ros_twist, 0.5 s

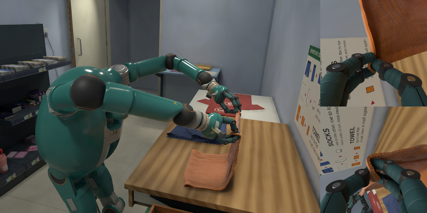R 661 -114 1088, 71 57 -42, -34 -25 -91, 0, tips 0 -5 146, 12 5 147, -12 5 146. L 662 136 1092, 71 -57 -41, -32 26 -91, 0, tips 0 6 146, 12 -5 147, -12 -3 145. Base. Camera 638 -996 1476, -26 91 -33, 96 29 3

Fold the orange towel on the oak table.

right_twist: {linear: {x: 0.072, y: 0.000, z: -0.075}, angular: {x: -0.06, y: 0.07, z: -0.05}}
right_gripper: {position: 0.000}
right_thumb: {thumb_x: 0.000, thumb_y: 0.000, thumb_z: 0.000}
right_index: {index_x: 0.000, index_y: 0.000, index_z: 0.000}
right_middle: {middle_x: 0.000, middle_y: 0.000, middle_z: 0.000}
left_twist: {linear: {x: 0.070, y: 0.002, z: -0.075}, angular: {x: 0.06, y: 0.10, z: 0.05}}
left_gripper: {position: 0.000}
left_thumb: {thumb_x: 0.000, thumb_y: 0.000, thumb_z: 0.000}
left_index: {index_x: 0.000, index_y: 0.000, index_z: 0.000}
left_middle: {middle_x: 0.000, middle_y: 0.000, middle_z: 0.000}
cmd_vel: {linear: {x: 0.000, y: 0.000}, angular: {z: 0.000}}
